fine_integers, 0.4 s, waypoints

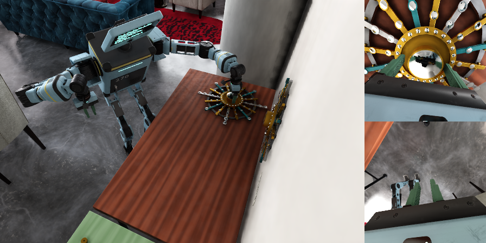R 356 -344 198, 1 0 -100, 0 -100 0, 26. L 590 515 51, 0 0 -100, -82 57 0, 100. Base. Camera 1370 -453 1120, -55 39 -74, 58 82 0
35576,-34439,19773,31383,13,95,2595,59015,51463,5075,14566,-27814,58,9969,0,0,0

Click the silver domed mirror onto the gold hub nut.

35580,-34436,19764,31383,13,90,2595,58029,51099,12345,14551,-27786,47,9969,-3,4,1
